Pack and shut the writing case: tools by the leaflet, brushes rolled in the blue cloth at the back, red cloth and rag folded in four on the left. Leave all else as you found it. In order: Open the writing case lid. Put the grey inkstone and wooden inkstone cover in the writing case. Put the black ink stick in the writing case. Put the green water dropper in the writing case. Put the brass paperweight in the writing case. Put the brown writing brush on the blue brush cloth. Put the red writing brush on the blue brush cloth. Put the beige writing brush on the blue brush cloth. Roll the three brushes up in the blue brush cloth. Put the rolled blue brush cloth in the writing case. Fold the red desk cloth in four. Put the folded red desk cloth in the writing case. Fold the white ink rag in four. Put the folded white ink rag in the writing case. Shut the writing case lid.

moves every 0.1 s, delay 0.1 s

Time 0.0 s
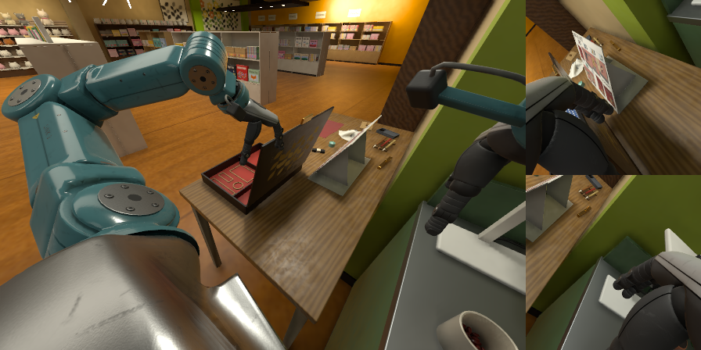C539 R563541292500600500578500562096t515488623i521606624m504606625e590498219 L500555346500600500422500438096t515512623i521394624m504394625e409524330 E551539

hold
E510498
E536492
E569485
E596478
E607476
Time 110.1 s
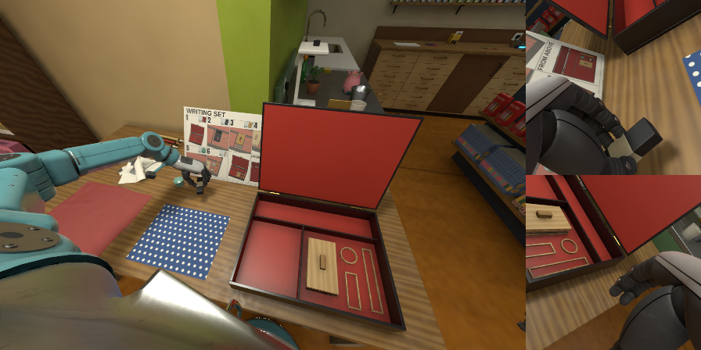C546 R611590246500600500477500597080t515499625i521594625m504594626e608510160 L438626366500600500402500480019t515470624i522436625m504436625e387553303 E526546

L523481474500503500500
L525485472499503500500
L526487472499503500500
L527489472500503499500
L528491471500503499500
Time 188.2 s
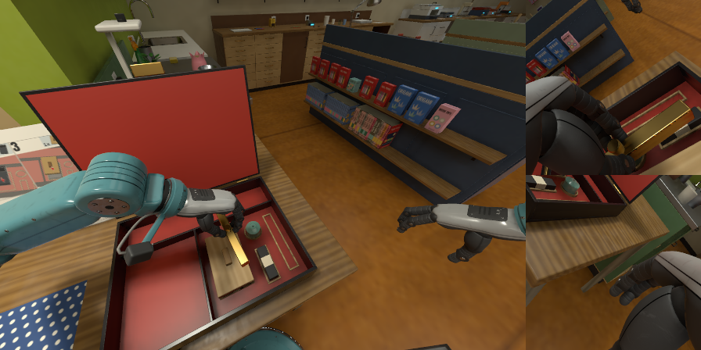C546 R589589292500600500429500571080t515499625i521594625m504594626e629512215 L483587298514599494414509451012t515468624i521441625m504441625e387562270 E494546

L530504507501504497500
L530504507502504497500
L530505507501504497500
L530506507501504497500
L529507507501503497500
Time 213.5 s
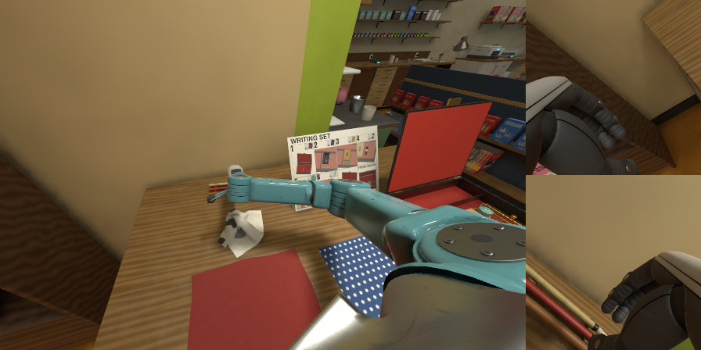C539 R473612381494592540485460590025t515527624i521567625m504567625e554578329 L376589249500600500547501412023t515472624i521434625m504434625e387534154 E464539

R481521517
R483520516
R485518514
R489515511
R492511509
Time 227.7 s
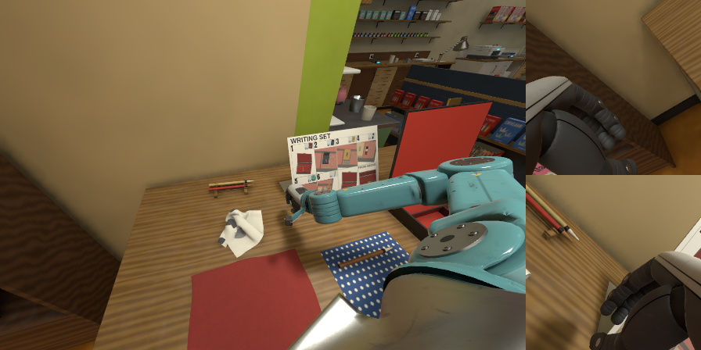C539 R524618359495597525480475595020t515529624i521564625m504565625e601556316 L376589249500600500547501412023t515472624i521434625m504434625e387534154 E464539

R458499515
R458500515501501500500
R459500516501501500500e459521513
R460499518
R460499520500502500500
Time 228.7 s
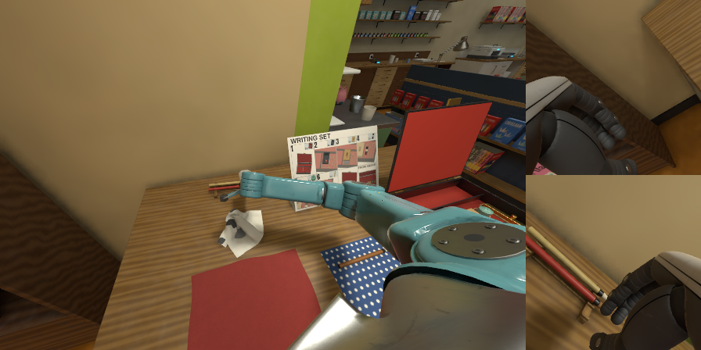C539 R481618379496597525484475596020t515529624i521564625m504565625e559579328 L376589249500600500547501412023t515472624i521434625m504434625e387534154 E464539

R471511530e463497502
R474512529e464496500
R478511526e466496499
R483509522e472496499
R488507517
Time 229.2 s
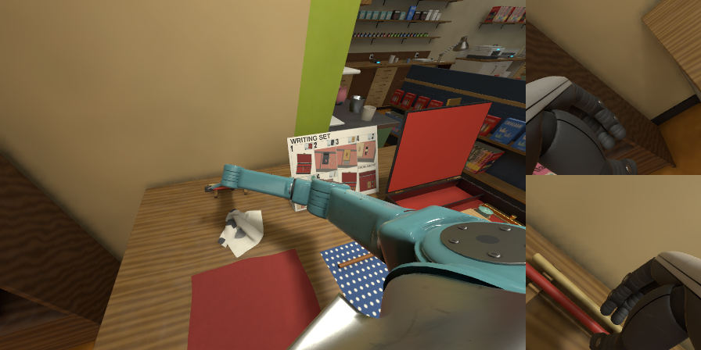C539 R466623394497597525484475596020t515529624i521564625m504565625e539577328 L376589249500600500547501412023t515472624i521434625m504434625e387535154 E464539

R494504510
R498501503
hold
hold
R500503501
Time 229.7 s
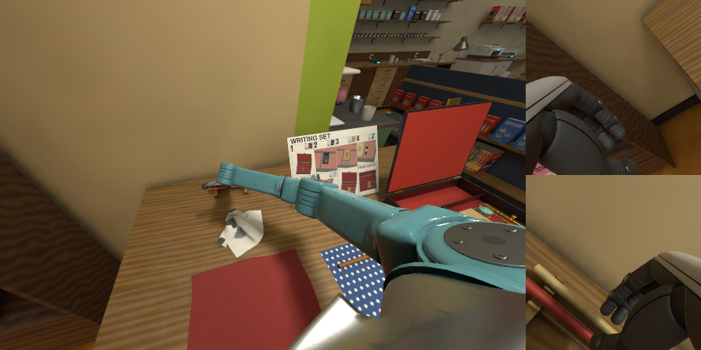C539 R463625398496597525484475595020t515529624i521564625m504565625e533576328 L376589249500600500547501412023t515472624i521434625m504434625e387534154 E464539

R500505502
R499508503
R499509503
R499510502
R500510500
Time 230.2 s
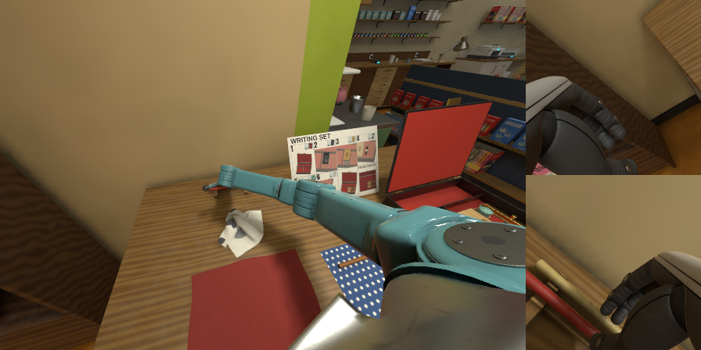C539 R462628399496597525484475595020t515529624i521564625m504565625e531577327 L376589249500600500547501412023t515472624i521434625m504434625e387534154 E464539

R500510500
R500510500
R500509500
R500506500
R500503500
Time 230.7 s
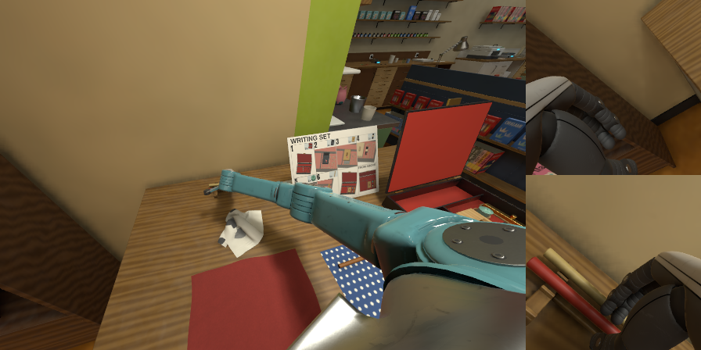C539 R462633400496597525484475595020t515529624i521564625m504565625e529578326 L376589249500600500547501412023t515472624i521434625m504434625e387534154 E464539

hold
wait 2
Rt500504500i500496500m500495500
hold
R500500501i500496500m500495500
Rt500503500i500496500m500495500
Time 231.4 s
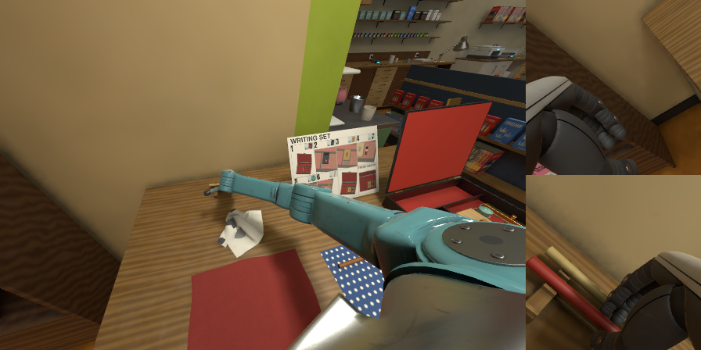C539 R462634400496597525484475595015t515532624i521561625m504561625e529578326 L376589249500600500547501412023t515472624i521434625m504434625e387534154 E464539

Rt500503500i500496500
Rt500504500i500496500
Rt501503499i500499499m500499499
Rt501507497i500497498m500498498
Rt501511496i500494497m500496498
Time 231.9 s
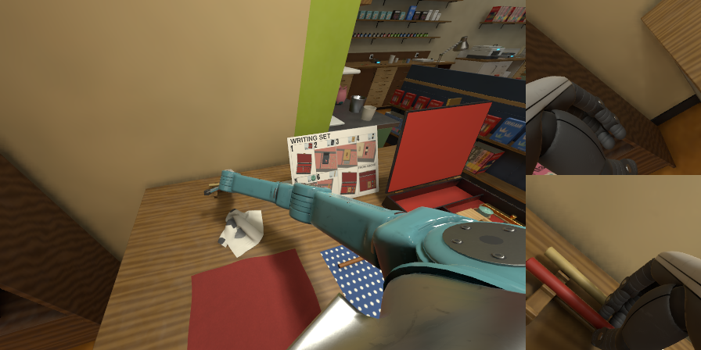C539 R462634400496597525484474595009t515533625i521558626m504558626e529578326 L376589249500600500547501412023t515472624i521434625m504434625e387534154 E464539

hold
hold
hold
hold
R499500501
hold
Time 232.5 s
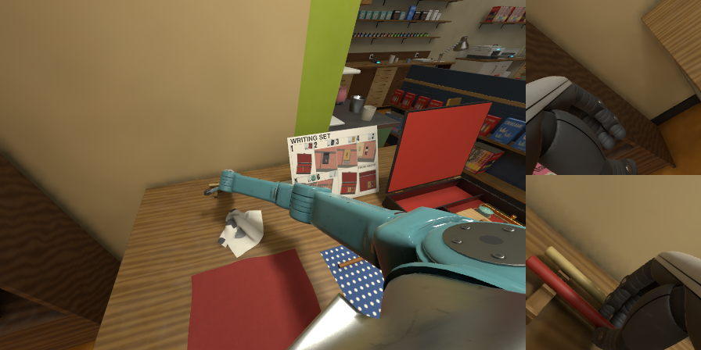C539 R462634400496597525484475595008t515535624i522558625m504557625e529578326 L376589249500600500547501412023t515472624i521434625m504434625e387534154 E464539

hold
hold
hold
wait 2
R501494500
R501489500
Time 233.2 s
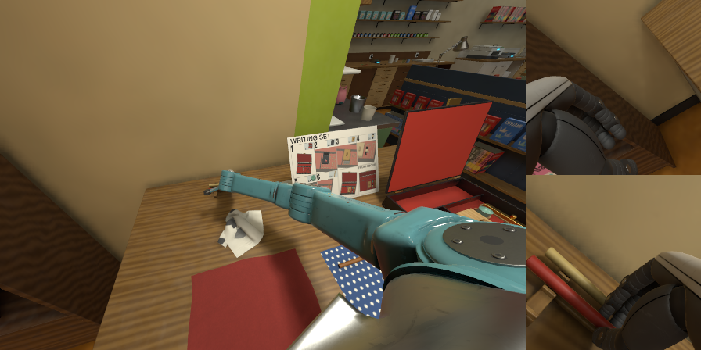C539 R462634400496597525484475595008t515535624i522557625m504557625e528578325 L376589249500600500547501412023t515472624i521434625m504434625e387534154 E464539

R500486500
R500486499
R500486499
R500487500
R500492500
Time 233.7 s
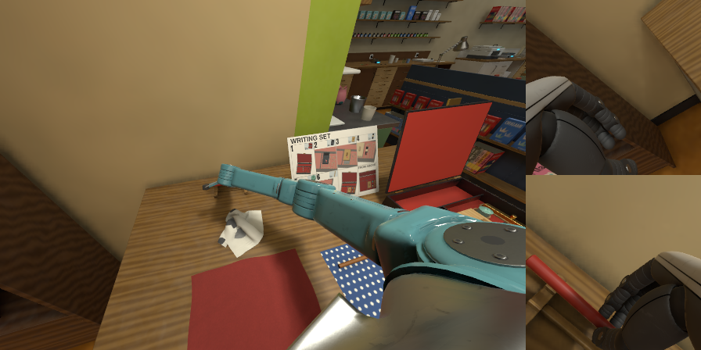C539 R462627400496597525484474595008t515535624i522557624m504557625e531577327 L376589249500600500547501412023t515472624i521434625m504434625e387534154 E464539

R500497500
hold
hold
R504498492
R509495484e520503503
R515493478e528504503
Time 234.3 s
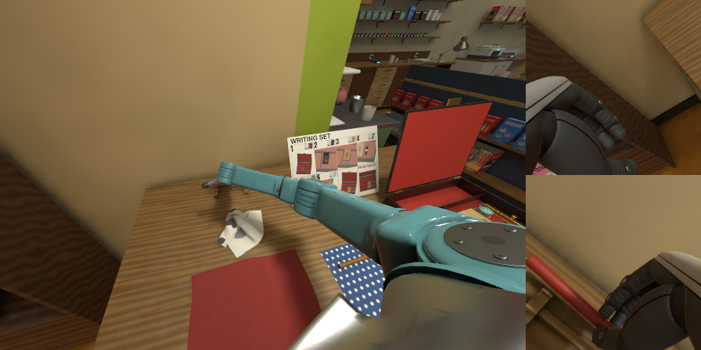C539 R463625398496597525484475595008t515535624i522557624m504557625e533577328 L376589249500600500547501412023t515472624i521434625m504434625e387534154 E464539

R518493475e531505501
R521493472e533505500
R523492470
R525493470
R527493471500499500500
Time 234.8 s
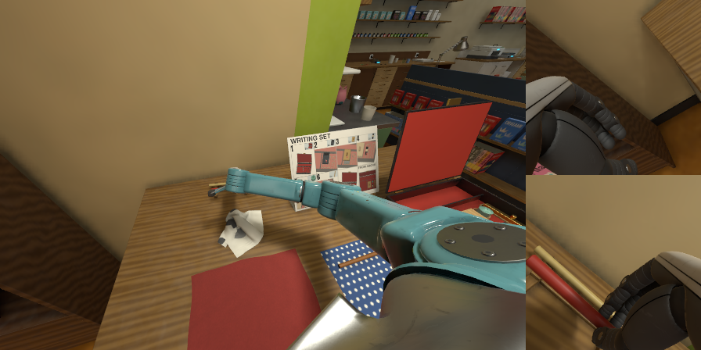C539 R472621385496597526484474595008t515535624i522557624m504557625e550579328 L376589249500600500547501412023t515472624i521434625m504434625e387534154 E464539

R528495473
R530496474
R531498476e534494496
R533499478e535490495
R535501482499499499500
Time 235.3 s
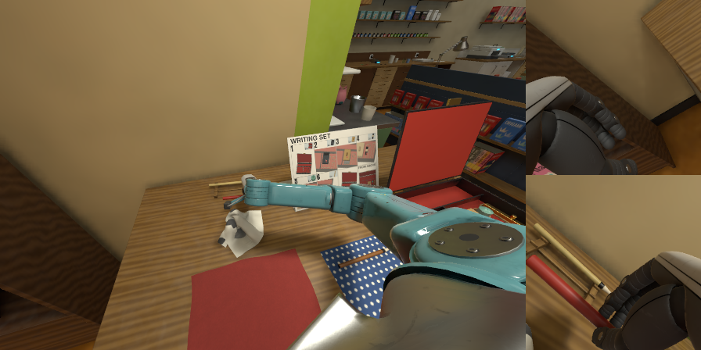C539 R488618370495596526483474595008t515535624i522557624m504557625e568579326 L376589249500600501547501412023t515472624i521434625m504434625e387534154 E464539

R537501485
R538502488500499500500
R538501489500499500500
R538501491500499500500
R538501492
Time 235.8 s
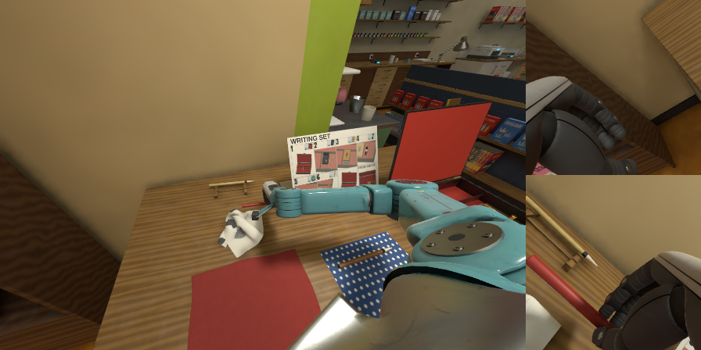C539 R507619362495597526481474595008t515535624i522557624m504557625e587571321 L376589249500600501547501412023t515472624i521434625m504434625e387535154 E464539

R539502492499499500500
R539502492
R539502492500499500500
R538502491
R538502489500499499500
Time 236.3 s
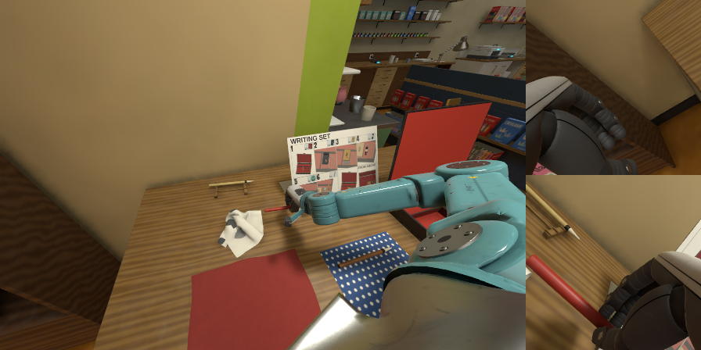C539 R528620358494597525480474594008t515535624i522557624m504557625e604553315 L376589249500600501547501412023t515472624i521434625m504434625e387535154 E464539

R538503488
R537503486500499500500
R536503484
R536503483500499500500
R536504483501498500500
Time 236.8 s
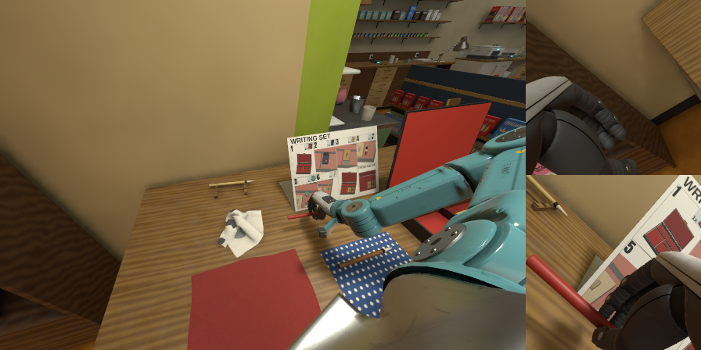C539 R547621351494596526478474594008t515535624i522557624m504557625e609532310 L376589249500600501547501412023t515472624i521434625m504434625e387535154 E464539

R536504483e502480490
R536505482501499500500
R535505482501499500500
R534506480501499500500
R532507478501498500500
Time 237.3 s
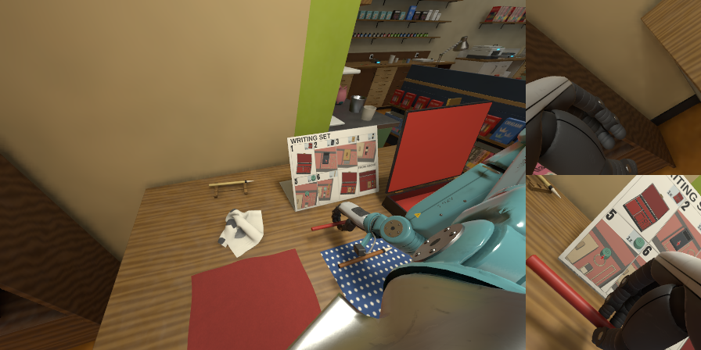C539 R566623341493596527475472593008t515535624i522557624m504557625e610521305 L376589249500600501547501412023t515472624i521434625m504434625e387534154 E464539

R529508475501498500500
R525509472501499500500
R520510469501499501500
R515511469502499501500
R511511471503500500500
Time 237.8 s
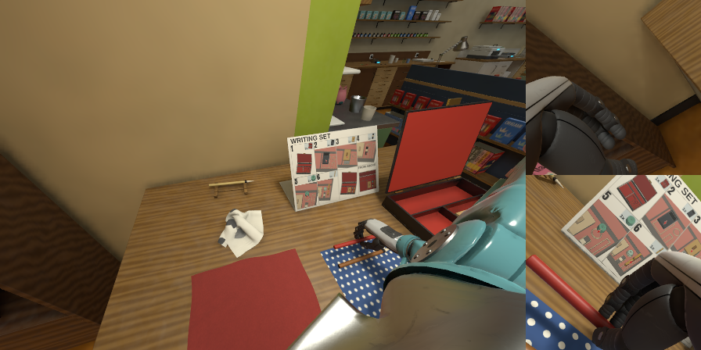C539 R581627328491595529473469591008t515535624i522557624m504557625e611522305 L376589249500600501547501412023t515472624i521434625m504434625e387534154 E464539

R507510477502500500500
R505508483501500500500t500510497i499495499m500496498
R502505490
R501502496500500500500
hold
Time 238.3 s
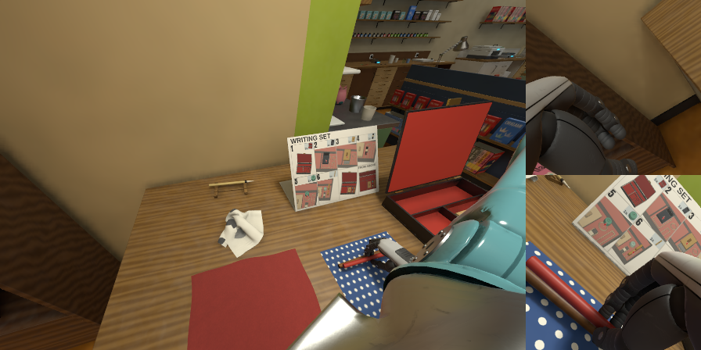C539 R584632317491594532473466590008t515535624i521558625m504557625e612532306 L376589249500600500547501412023t515472624i521434625m504434625e387534154 E464539

hold
R500502501
R500504501
R500505500
R500505500
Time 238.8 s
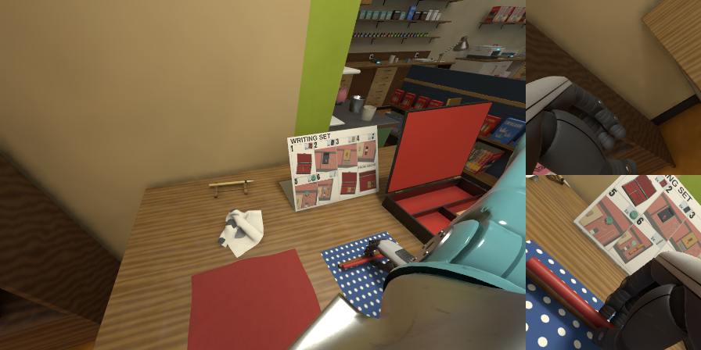C539 R584633317491594532473466590008t515535624i521558625m504557625e612532306 L376589249500600500547501412023t515472624i521434625m504434625e387534154 E464539

hold
hold
hold
Rt500505499i500497499m500498499
Rt499500500i500499500m500499500
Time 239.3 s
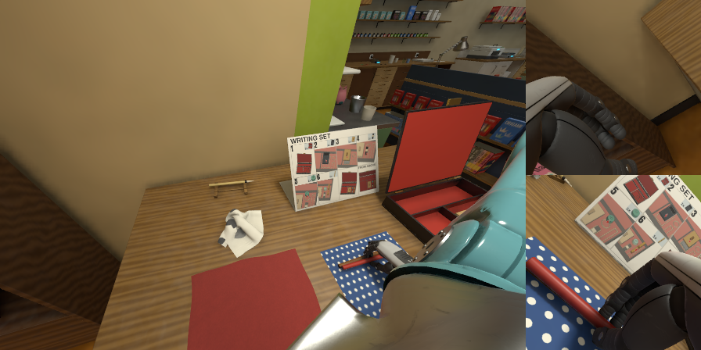C539 R584634317491594532473466590008t515535624i521558625m504557625e612534306 L376589249500600500547501412023t515472624i521434625m504434625e387534154 E464539

Rt500499500i500501500m500501500
Rt500499500i500502500m500502500
Rt500499500i500503500m500503500
Rt500498500i500503500m500503500
Ri500504500m500505500
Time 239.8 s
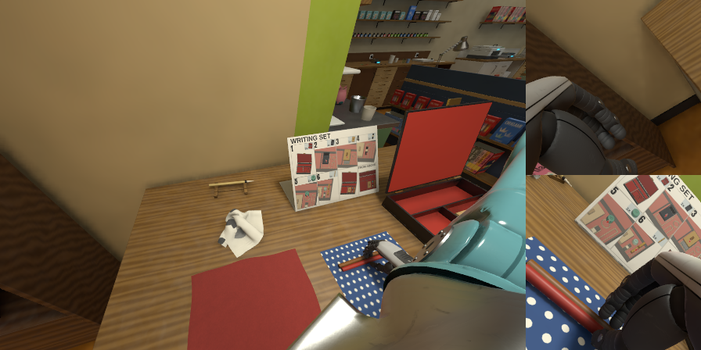C539 R584634317491594532473466590013t515532624i521560625m504560625e612534306 L376589249500600500547501412023t515472624i521434625m504434625e387534154 E464539

hold
Rt500499500
Ri500501500
Rt501499500i500501500
hold
